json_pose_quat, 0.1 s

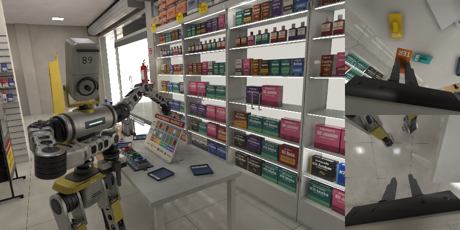R 266 -68 101, 0 0 -100, 26 96 0, 32. L 10 801 113, 4 22 -97, -99 -10 -7, 13. Base. Camera 983 -721 589, -52 83 -20, 85 52 -5
{"right": {"position": [0.266, -0.068, 0.101], "rotation": [0.001, -0.133, -0.991, 0.000], "gripper": 0.032}, "left": {"position": [0.010, 0.801, 0.113], "rotation": [0.097, -0.741, 0.662, 0.059], "gripper": 0.013}, "base": [0.000, 0.000, 0.000]}

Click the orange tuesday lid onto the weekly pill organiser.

{"right": {"rotation": [0.001, -0.133, -0.991, 0.001]}, "left": {"position": [-0.049, 0.828, 0.119], "rotation": [0.108, -0.707, 0.694, 0.089], "gripper": 0.009}}
